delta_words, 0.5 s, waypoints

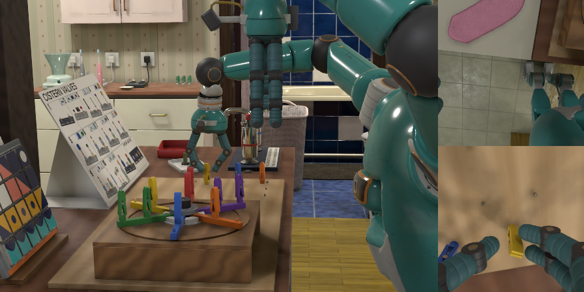R -34 405 1697, -5 100 6, -97 -6 22, 21, tips 0 -20 145, 12 15 146, -12 21 147. L 60 142 925, 0 100 0, 5 0 100, 126, tips 0 75 145, 12 -74 147, -12 -74 147. Base. Camera 466, 0 20 98, 100 2 0

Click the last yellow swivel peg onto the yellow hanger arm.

R up 20 open 7t500497500i500505501m500502500 L down 1 near 1 tipaway 0 B500500500
